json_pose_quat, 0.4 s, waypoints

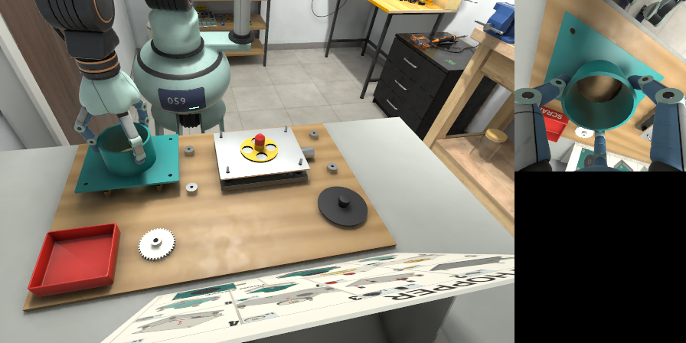R 442 -78 92, 0 0 -100, -5 100 0, 91, tips 0 -55 147, 45 26 146, -46 26 147. Base. Camera 915 94 470, -69 14 -71, 15 99 5
{"arm": {"position": [0.442, -0.078, 0.092], "rotation": [0.002, -0.026, 1.000, 0.002], "gripper": 0.091, "thumb": [0.000, -0.055, 0.147], "index": [0.045, 0.026, 0.146], "middle": [-0.046, 0.026, 0.147]}, "base": [0.000, 0.000, 0.000]}

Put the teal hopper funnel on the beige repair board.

{"arm": {"position": [0.441, -0.079, 0.070], "rotation": [0.003, -0.026, 1.000, -0.002], "gripper": 0.078, "thumb": [0.000, -0.056, 0.147], "index": [0.046, 0.027, 0.146], "middle": [-0.047, 0.027, 0.147]}}
